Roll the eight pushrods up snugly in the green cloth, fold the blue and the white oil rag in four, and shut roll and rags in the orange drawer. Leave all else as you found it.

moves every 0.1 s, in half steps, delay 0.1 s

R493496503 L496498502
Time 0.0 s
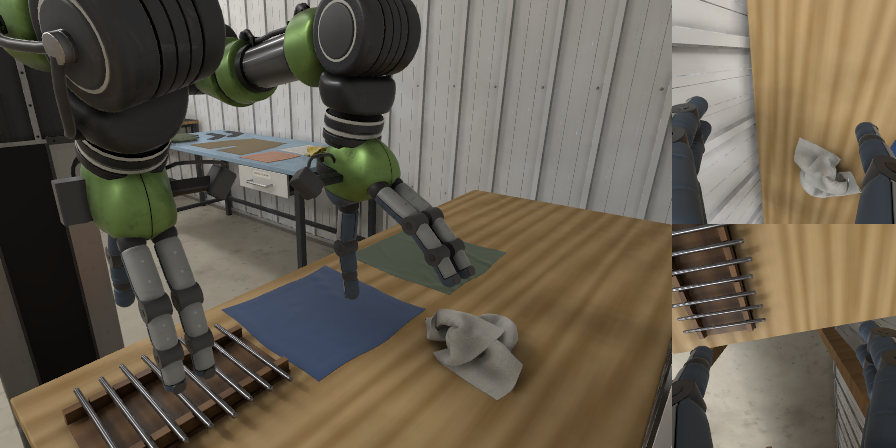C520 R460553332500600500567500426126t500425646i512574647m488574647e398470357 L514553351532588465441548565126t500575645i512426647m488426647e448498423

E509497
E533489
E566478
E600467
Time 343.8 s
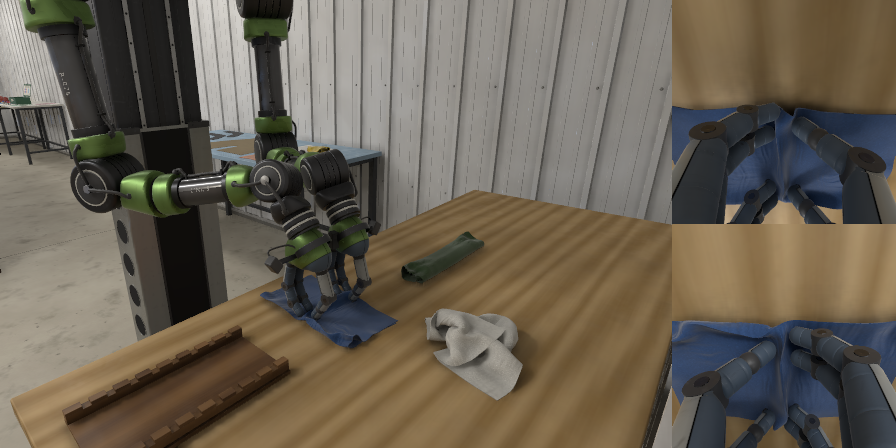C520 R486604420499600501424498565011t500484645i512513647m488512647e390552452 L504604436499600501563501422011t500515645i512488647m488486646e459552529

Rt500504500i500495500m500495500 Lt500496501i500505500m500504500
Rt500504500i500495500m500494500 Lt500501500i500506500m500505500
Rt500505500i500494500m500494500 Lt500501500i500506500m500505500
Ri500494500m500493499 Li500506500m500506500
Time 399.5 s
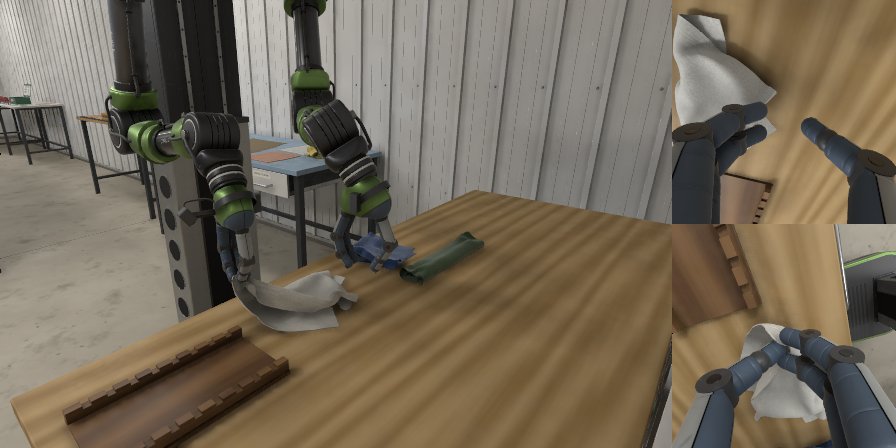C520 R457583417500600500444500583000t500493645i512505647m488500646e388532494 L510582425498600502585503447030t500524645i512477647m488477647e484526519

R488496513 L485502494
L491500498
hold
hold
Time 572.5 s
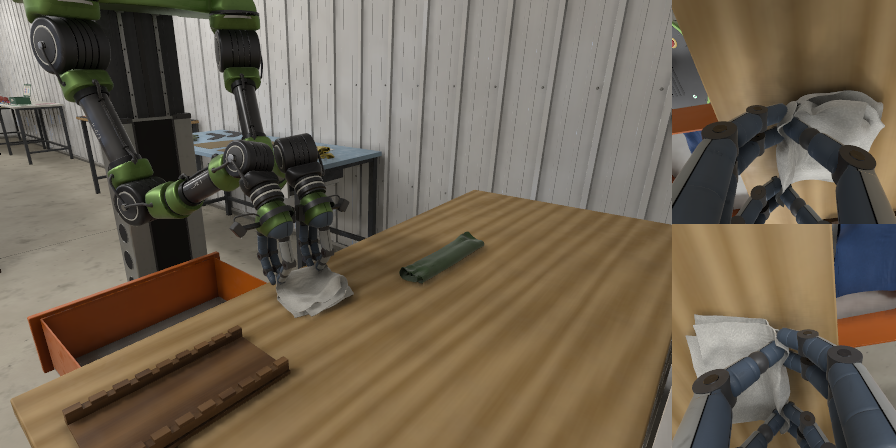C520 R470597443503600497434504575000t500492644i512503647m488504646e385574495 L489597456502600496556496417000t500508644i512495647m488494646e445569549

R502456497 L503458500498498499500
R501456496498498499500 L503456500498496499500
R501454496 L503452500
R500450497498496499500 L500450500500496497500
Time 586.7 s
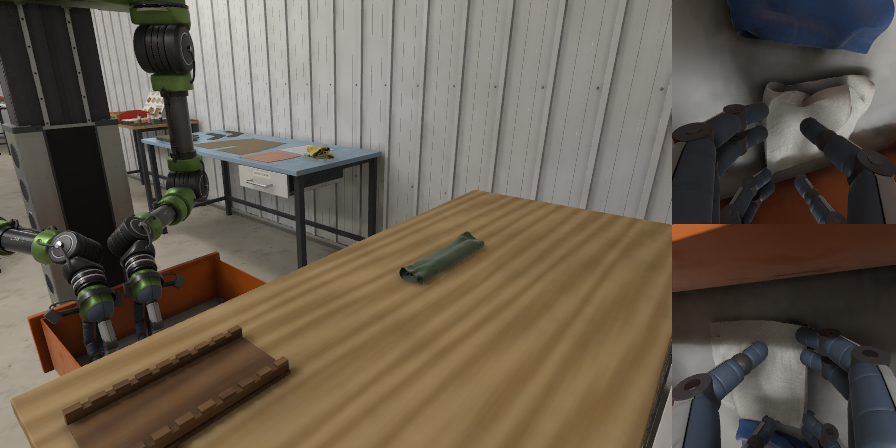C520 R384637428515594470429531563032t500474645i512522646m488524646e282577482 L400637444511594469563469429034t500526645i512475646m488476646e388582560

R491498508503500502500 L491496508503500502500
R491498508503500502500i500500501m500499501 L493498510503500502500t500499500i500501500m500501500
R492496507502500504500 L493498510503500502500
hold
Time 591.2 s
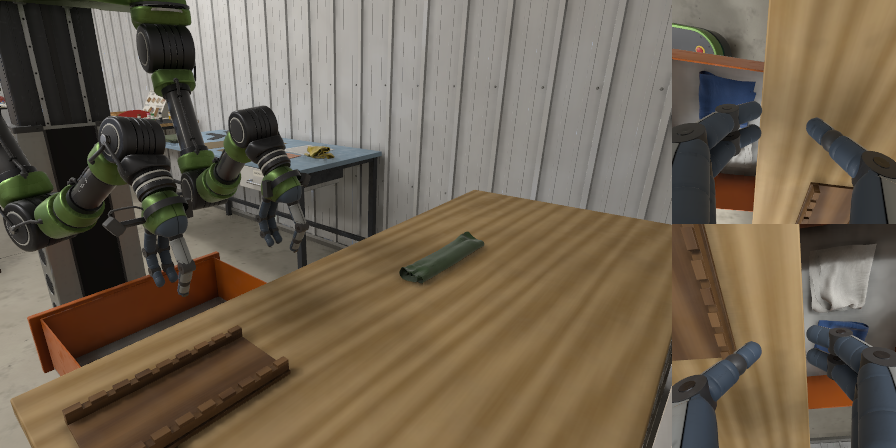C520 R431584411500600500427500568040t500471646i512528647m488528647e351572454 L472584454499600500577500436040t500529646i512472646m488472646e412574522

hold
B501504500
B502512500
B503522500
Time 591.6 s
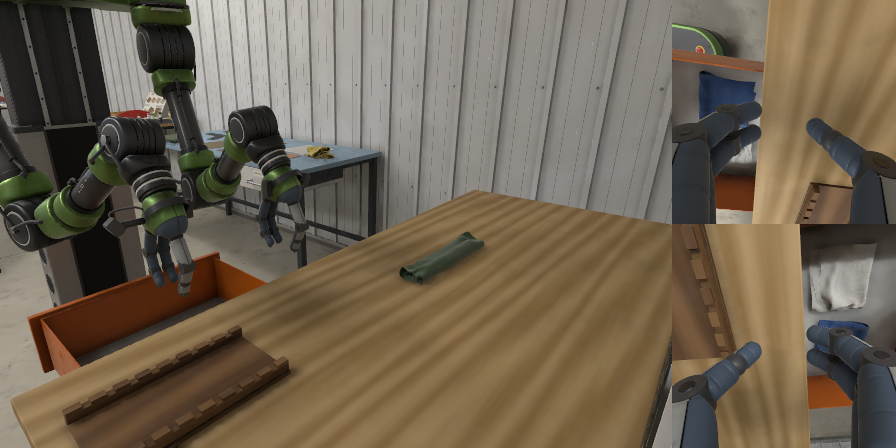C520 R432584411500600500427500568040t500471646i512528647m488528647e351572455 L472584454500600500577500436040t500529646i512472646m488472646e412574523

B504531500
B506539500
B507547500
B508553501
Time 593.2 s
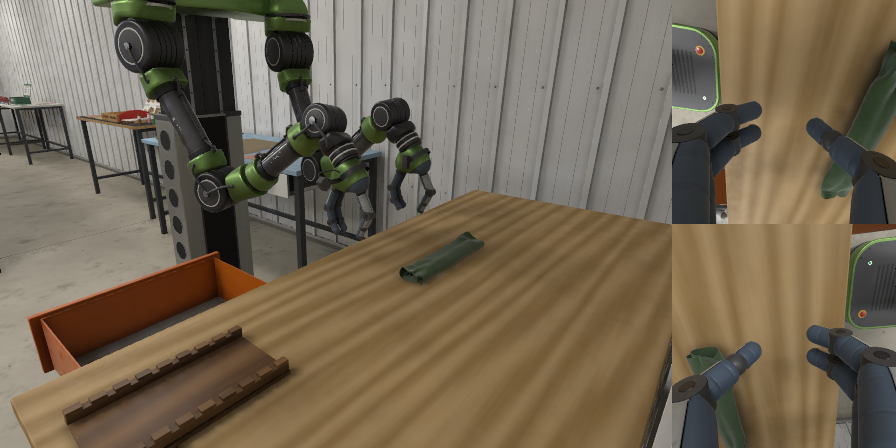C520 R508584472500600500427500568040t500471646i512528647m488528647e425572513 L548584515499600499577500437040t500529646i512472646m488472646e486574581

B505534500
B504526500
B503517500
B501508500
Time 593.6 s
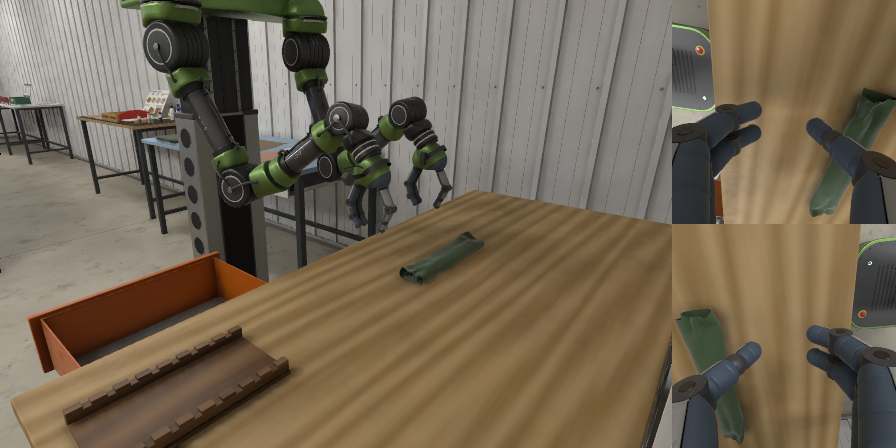C520 R519584480500600500427500568040t500471646i512528647m488528647e437572523 L559584524499600500577500437040t500529646i512472646m488472646e498574591

hold
hold
hold
hold
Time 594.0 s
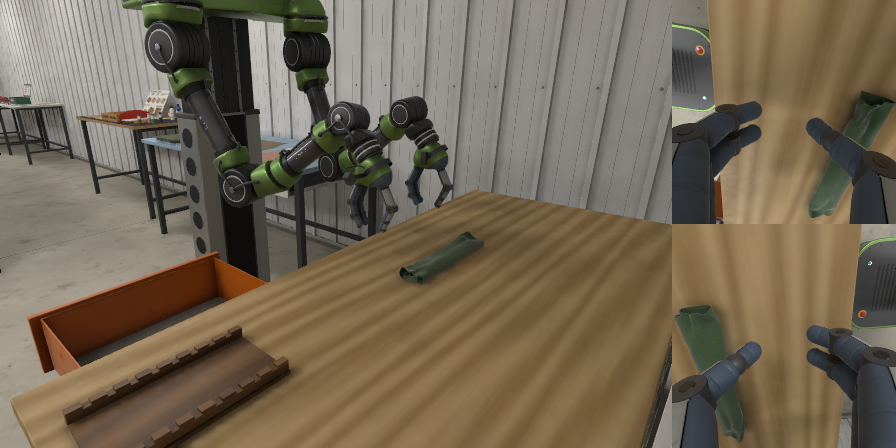C520 R519584481500600500427500568040t500471646i512528647m488528647e439572524 L559584524500600500577500437040t500529646i512472646m488472646e499574592

hold
R506500495t500495500i500505500m500505500 L508500496t500506500i500494500m500494500
R512502487t500487500i500513500m500513500 L514500485t500511500i500489500m500489500
R526504472 L531504468
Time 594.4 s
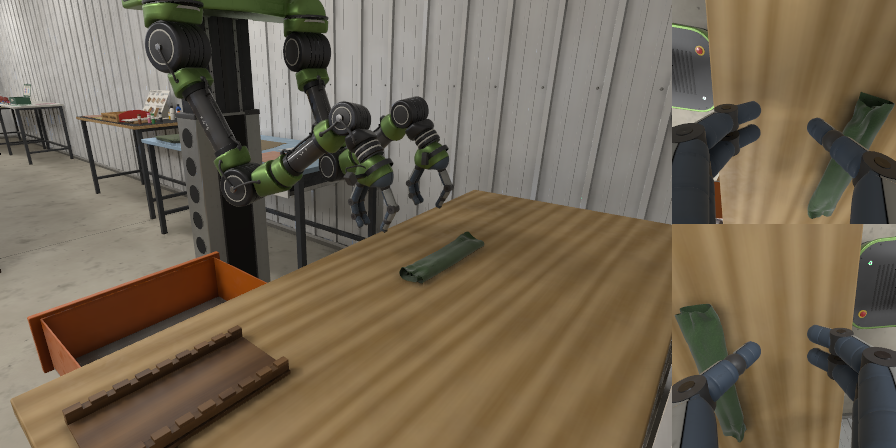C520 R520584481500600500427500568042t500470646i512529647m488528647e439572524 L560584524499600500577500437042t500530646i512471646m488471646e500574592

R540508460502500501500 L545508454
R553510450 L559510445502500501500
R558512443 L567512438
R558512443 L568512436
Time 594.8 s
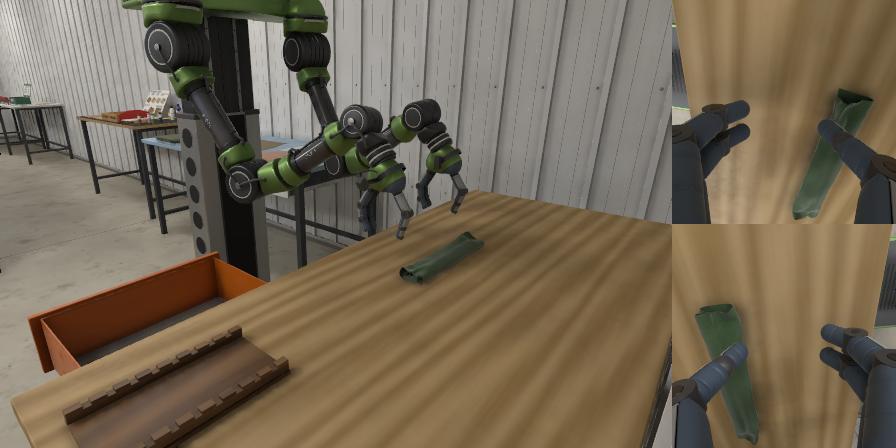C520 R526586474499600501427499568065t500458646i512541647m488540647e444568521 L568586516499600500577501437061t500540646i512462646m488462646e504570587

R557514445500500500500 L564514438500500500500
R550518450 L555518447
R545524457 L548522453
R536528465 L539526462
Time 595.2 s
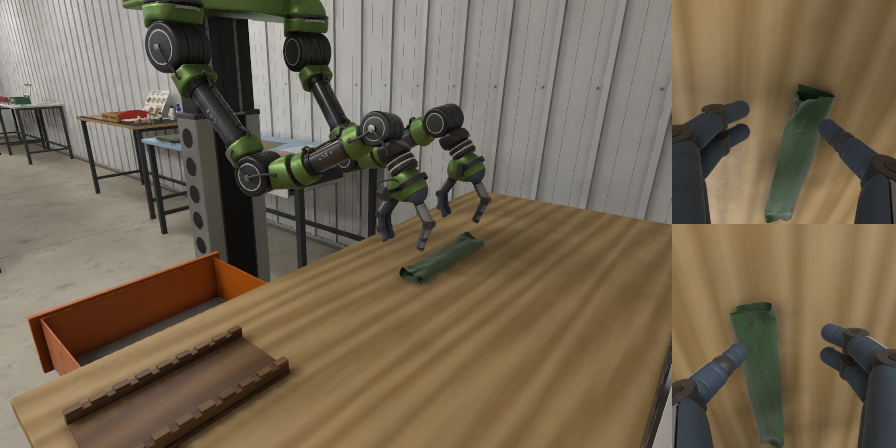C520 R536588465498600501427498568066t500458646i512541647m488540647e451562515 L578589507498600501577502437061t500540646i512461646m488462646e512563580

R530528470 L531528468
R521524478 L523522480
R516516485 L515518486
hold
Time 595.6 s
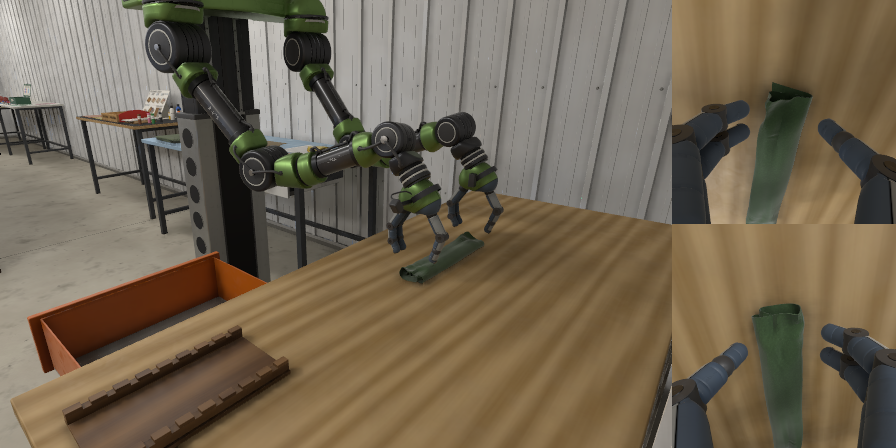C520 R541593460499600501427498568066t500458646i512541647m488540647e455558512 L583593502498600501577502437061t500540646i512461646m488462646e515559576

hold
hold
hold
R497502500 L497502500
R497508500 L497508500
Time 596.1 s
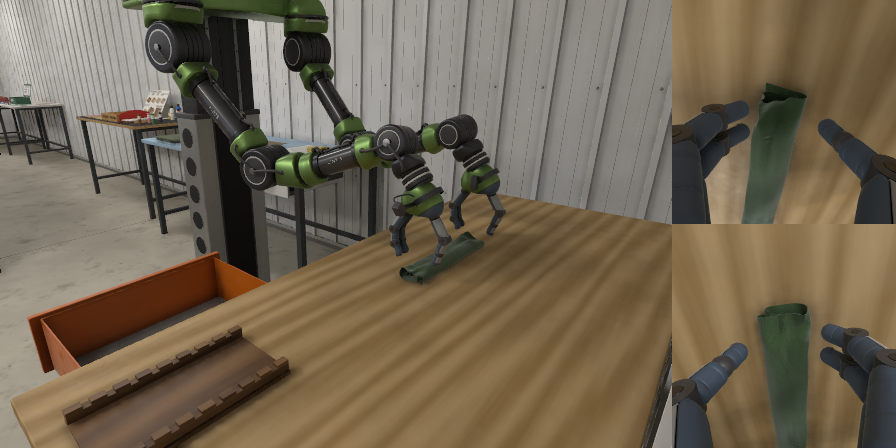C520 R542594459499600501427499568066t500458646i512541647m488540647e455557512 L584594501498600501577502437061t500540646i512461646m488462646e516558575

R497516500 L497516500
R497524500 L499524502
R496528499 L499528502
R496530499 L500530500
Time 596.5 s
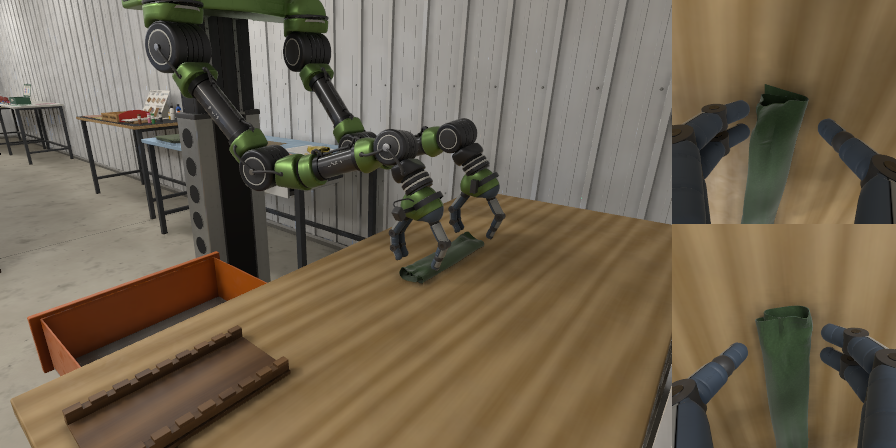C520 R542597459499600501427499568066t500458646i512541647m488540647e455558512 L584597501498600501577502437061t500540646i512461646m488462646e516558576

R496528502 L498528499
R496526502 L497526500
R499522502 L497522500
R497518500 L499516502
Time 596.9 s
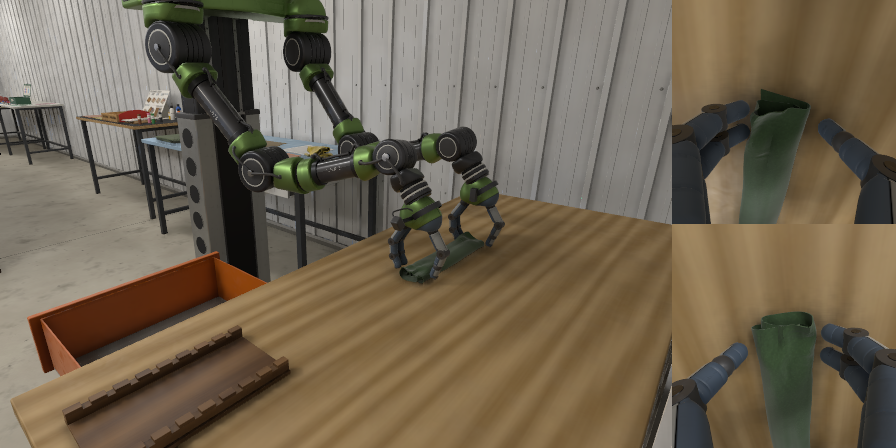C520 R541601459499600501427499568066t500458646i512541647m488540647e454559512 L584602501498600501577502437061t500540646i512461646m488462646e515559576

R499514502 L499512502
R497510500 L499510502
R499506502
R499504502 L497504500
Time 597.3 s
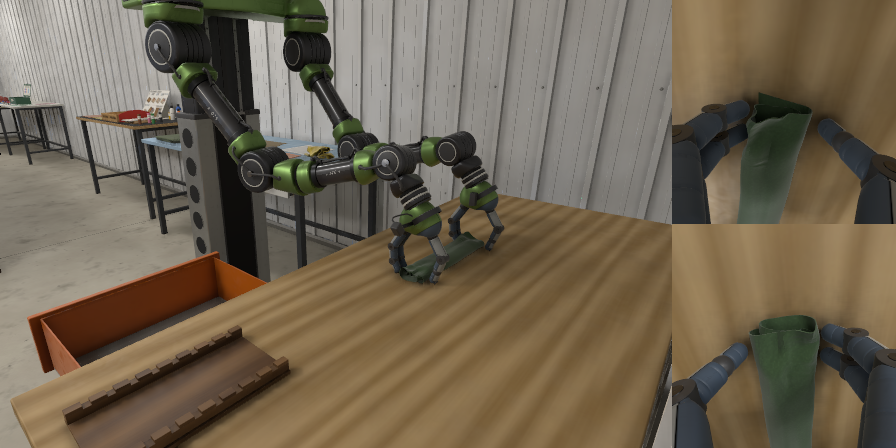C520 R541604459499600501427499568066t500458646i512541647m488540647e454559512 L584604501499600501577501437061t500540645i512461646m488462646e515559576

hold
hold
R497504500502500501500t500504500i500496500m500496500 Lt500496500i500504500m500504500
Rt500505500i500495500m500495500 Lt500495500i500505500m500505500
hold
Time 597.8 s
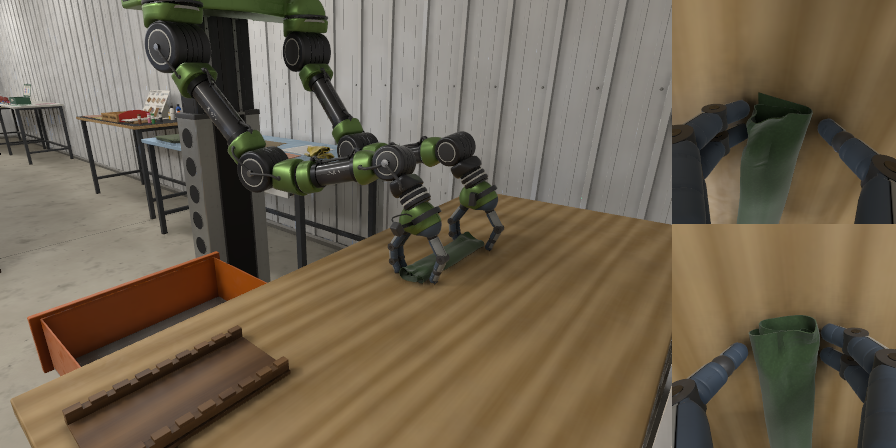C520 R541604459499600500427499568065t500458646i512541647m488540647e454559512 L584604501499600500578501437061t500540645i512462646m488462646e515559576

Ri500495500m500495500 Lt500495500i500505500m500505500
Rt500505500i500495500m500495500 Lt500495500i500505500m500505500
Ri500495500m500495500 Lt500495500i500505500m500505500
Rt500505500i500495500m500495500 Lt500495500i500505500m500505500
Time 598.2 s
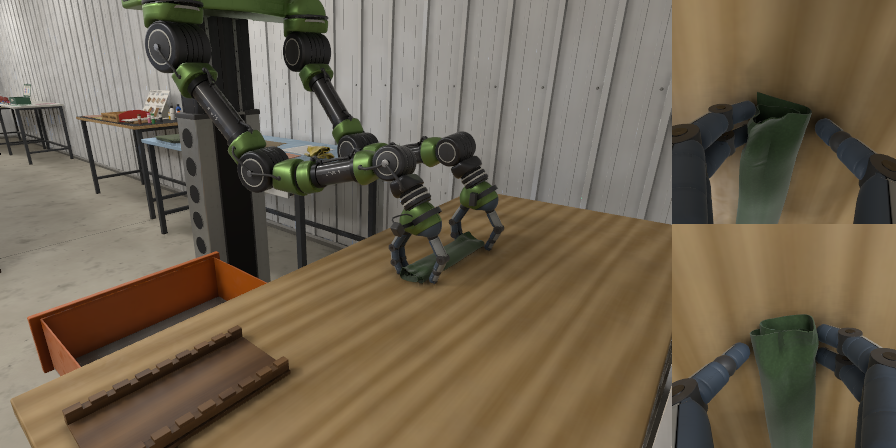C520 R542604459499600501427499568058t500460646i512535647m488535647e454559512 L585604500499600500578501437052t500537645i512468647m488468646e515559576

Rt500505500i500494500m500494500 Lt500495500i500505500m500505500
Rt500505500i500494500m500494500 L498504503t500495500i500505500m500505500
Rt500505500i500494500m500494500 Lt500495500i500505500m500505500
R498504503t500505500i500494500m500494500 Lt500495500i500505500m500504500
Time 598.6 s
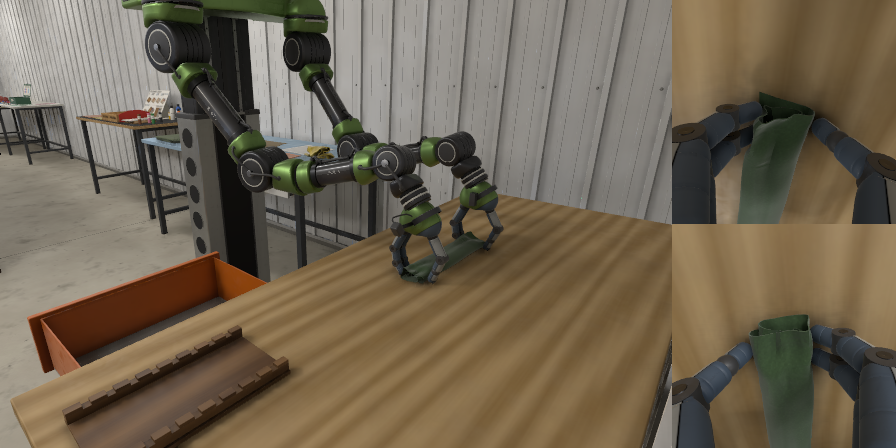C520 R542604459499600501427499568049t500463646i512530647m488529647e454559512 L584604500499600500578501437044t500534646i512473647m488473646e515559576

Rt500505500i500494500m500494500 Lt500495500i500505500m500505500
Rt500505500i500494500m500494500 Lt500495500i500505500m500505500
Rt500506500i500494500m500494500 Lt500495500i500505500
Ri500494500m500494500 Lt500495500i500505500m500505500
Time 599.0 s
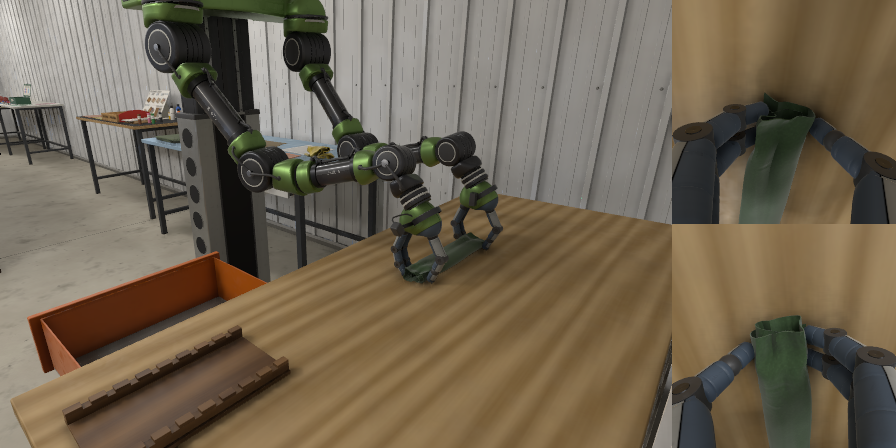C520 R542604459499600500427499568040t500466646i512523647m488522647e454559512 L585604500499600500577501437036t500531646i512479647m488478647e515559576

Rt500506500i500494500m500494500 Lt500495500i500505500m500505500
Rt500506500i500494500m500494500 Lt500495500i500505500m500505500
Rt500506499i500494499m500494499 Lt500495500i500505500m500505500
Rt500506499i500494499m500493499 Lt500494500i500505500m500506500
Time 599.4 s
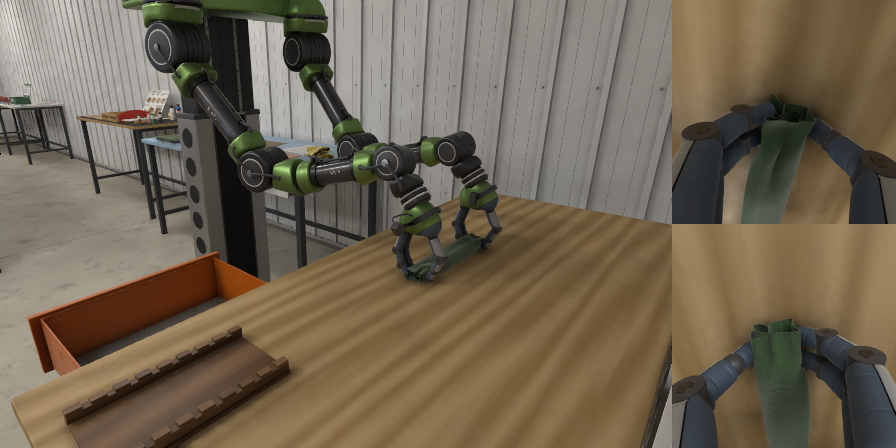C520 R542604459499600500427499568030t500469646i512517647m488517647e454559512 L585604500499600500577501437027t500527646i512484647m488482647e515559576

Rt500506500i500494500m500493500 Li500505500m500506500
Rt500505500i500495500m500494500 Lt500494500i500505500m500506500
Rt500505500i500495500m500494500 Lt500494500i500505500m500507500
Rt500505500i500494500m500493499 Lt500494500i500505500m500507499
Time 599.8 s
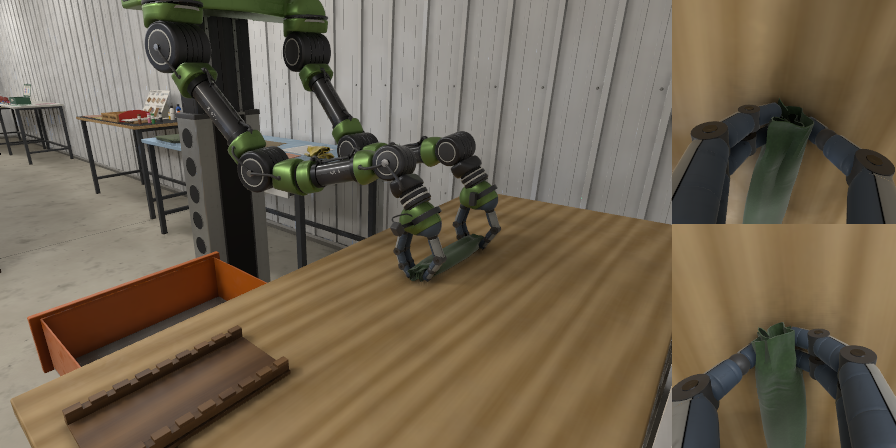C520 R541604459499600501427499568019t500475646i512510647m488511647e454559512 L584604501499600500577501437018t500523646i512490647m488486647e515559576

Rt500505500i500495500m500493499 Lt500494500i500505500m500507499
Rt500505500i500495500m500493499 Lt500494500i500505500m500507499
Rt500505500i500494500m500494500 Lt500494500i500506500m500506500
Rt500505500m500494500 Lt500494500m500506500
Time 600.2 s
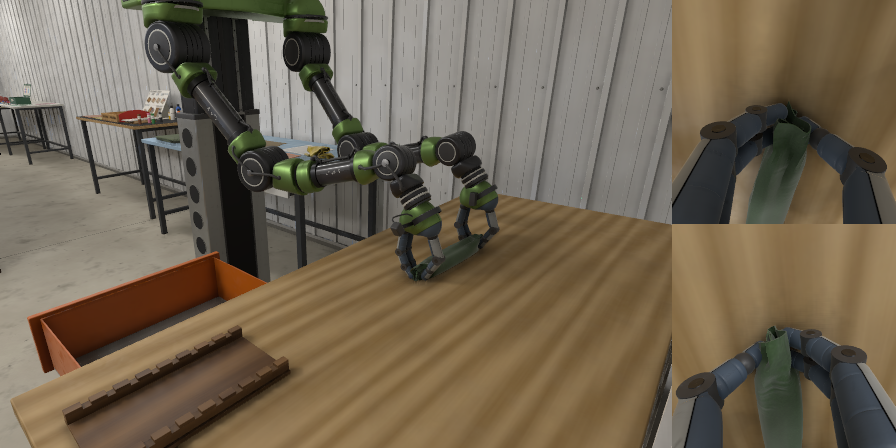C520 R542604459499600501427499568009t500479646i512505647m488507647e454559512 L585604500499600500577501437007t500517646i512495647m488492647e515559576

R496504502t500506500m500494499 Lt500494499m500507499
Rt500506500 Lt500493499
Rt500506499 Lt500493499
Rt500507499 Lt500492497i500507497m500508497
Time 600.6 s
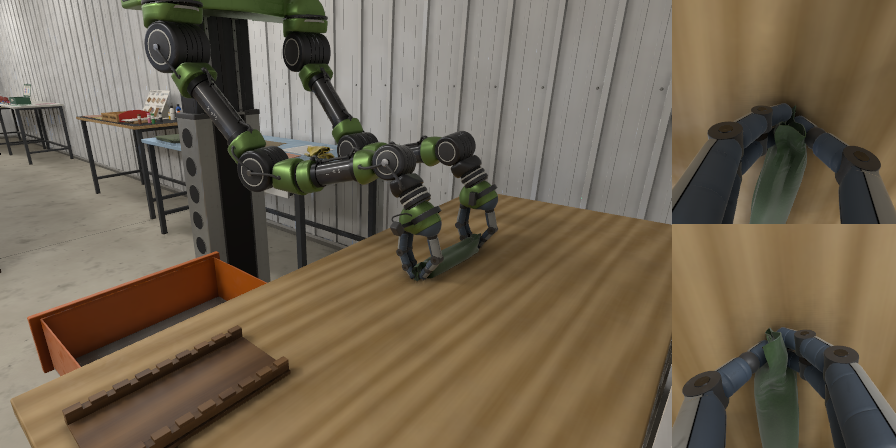C520 R541604459499600501427499568003t500483646i512501647m488504648e454559512 L584604501499600500577501437000t500514646i512498647m488495648e515559576

Rt500513495i500490495m500488495 Lt500480490i500516492m500518491
Rt500524488i500482489m500480489 Lt500471482i500524486m500526485
Rt500532481i500475484m500472484 Lt500469481i500525485m500528484
Rm500473484 Lt500470481
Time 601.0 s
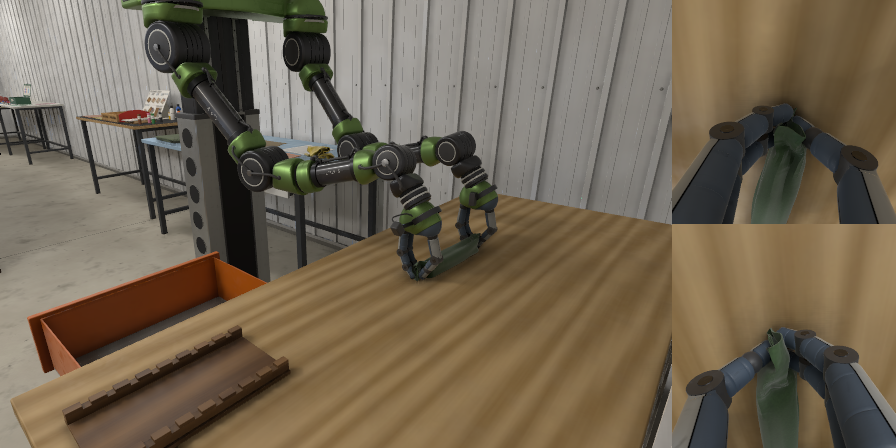C520 R541604459499600501427499568000t500486646i512501647m488503648e454559512 L584604501499600500577501437000t500511645i512499647m488496647e515559576

Rt500530482 Li500524485m500526485
hold
hold
hold
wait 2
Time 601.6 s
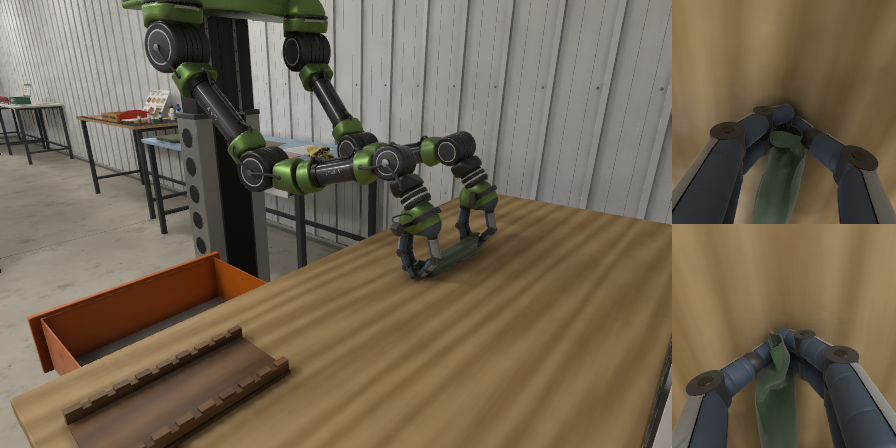C520 R541604459499600501427498568000t500487645i512500646m488503647e454559512 L584604501499600500577501437000t500511645i512500647m488497647e515559576

L499504502502500501500
hold
hold
hold
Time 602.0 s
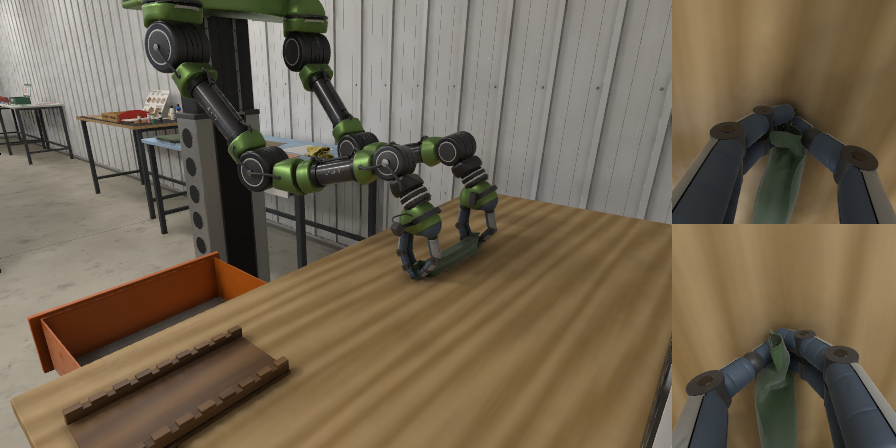C520 R541604459499600501427498568000t500487645i512500646m488503647e454559512 L584604501498600501577502436000t500511645i512500647m488497647e515559576

hold
R498504499502500501500
hold
L499504502502498501500
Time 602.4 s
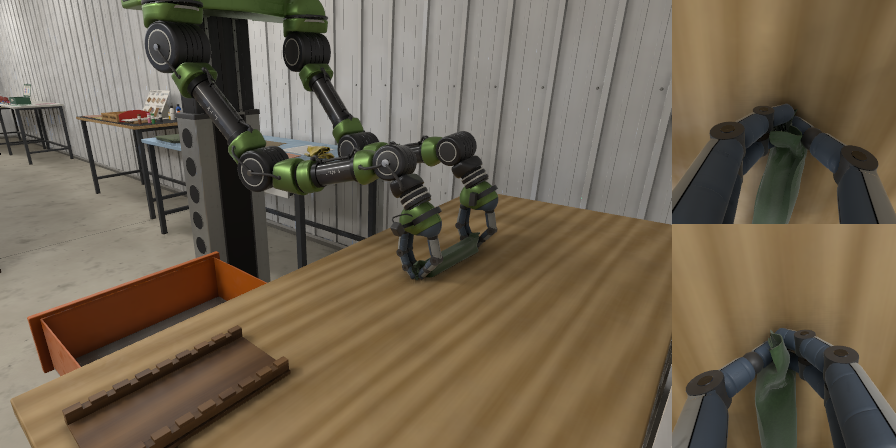C520 R541604459499600501426498568000t500487645i512500646m488503647e454559512 L584604501498600501577502436000t500511645i512500647m488497647e515559576

hold
R497504500500502503500
L499504502502500501500
hold
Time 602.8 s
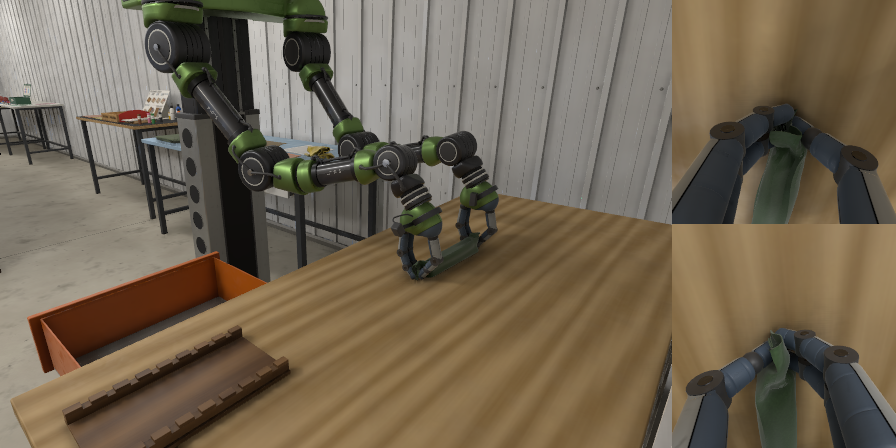C520 R541604459498600502427497568000t500487645i512500646m488503647e454558512 L584604501498600501578503437000t500511645i512500647m488497647e516559576

hold
R497504500502500501500 L499504502502500501500
hold
hold
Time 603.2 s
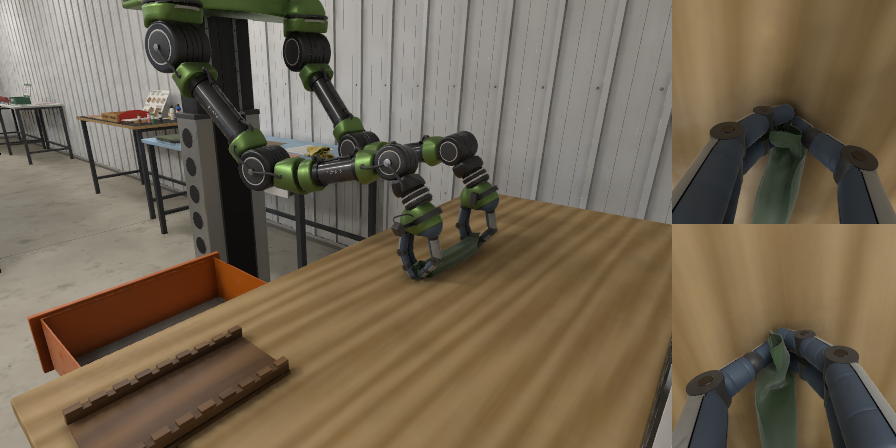C520 R541604459498600502427496568000t500487645i512500646m488502647e455558512 L584604501497600502577503437000t500511645i512500647m488497647e516558576

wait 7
R497502500
L499502502
R497498500 L499500502
R497496500 L499496502
R497492500 L499494502
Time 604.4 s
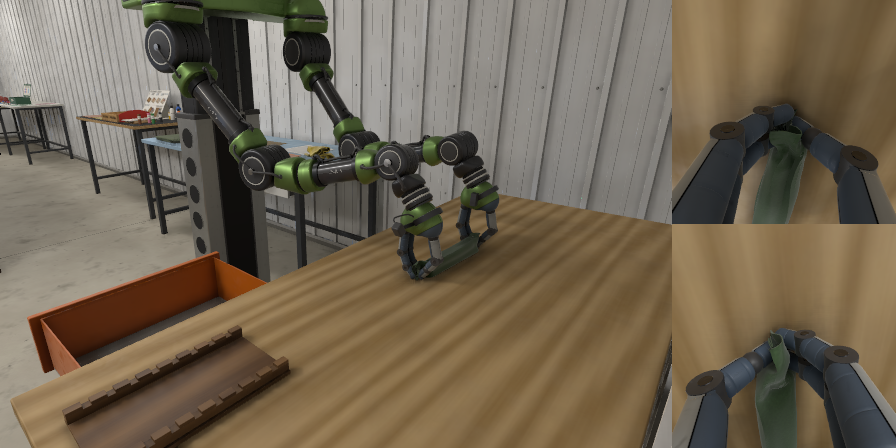C520 R541604459497600503427496568000t500487645i512500646m488502647e455558511 L584604500497600502577504437000t500510645i512500647m488497647e516558575

R497490500 L499490502
R499486502498500499500 L499488502
R499484502 L498484503
R499482502 L498482503498500499500
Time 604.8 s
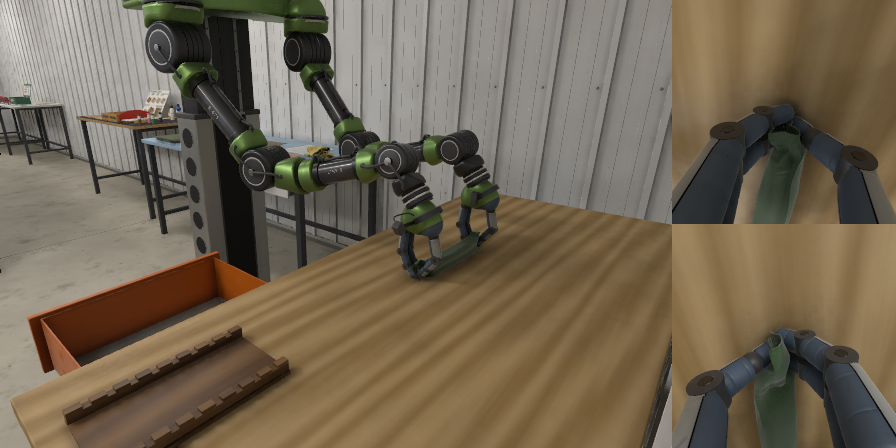C520 R541603459497600503427496568000t500487645i512500646m488502647e455558511 L584603500497600502577504437000t500510645i512500647m488497647e516558575

R497480500 L498480503
R497478500498500499500 L497478500
R499478502 L497478500498500499500
R498476503 L497474500
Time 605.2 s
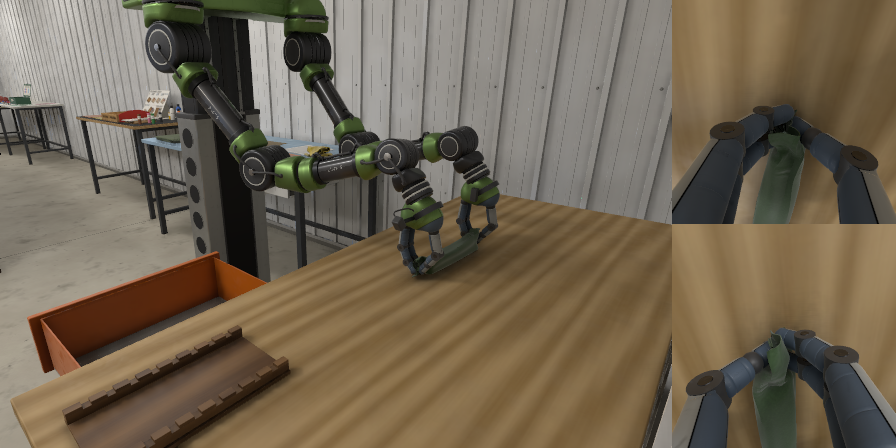C520 R542600459497600502427497568000t500487645i512500647m488502647e455558512 L584601501497600502577504437000t500510645i512500647m488497647e516558576

R498476503498500499500 L497474500
R498474503 L496474502500498497500
R498474503 L496476502
R496474505500500497500 L496474502497500498500
